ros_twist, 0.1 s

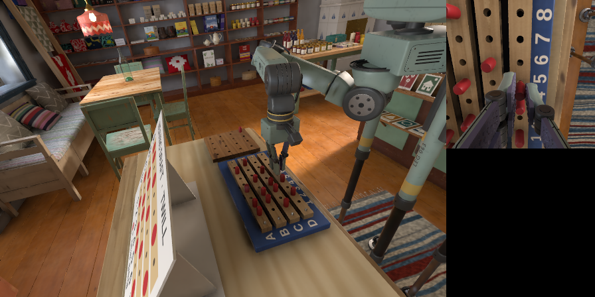R 517 167 85, 0 0 -100, -94 -33 0, 10. Base. Camera 604 661 472, 11 -83 -54, -99 -6 -11

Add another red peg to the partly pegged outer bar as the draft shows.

twist: {linear: {x: 0.003, y: 0.004, z: -0.047}, angular: {x: 0.00, y: 0.00, z: 0.00}}
gripper: {position: 0.000}
cmd_vel: {linear: {x: 0.000, y: 0.000}, angular: {z: 0.00}}
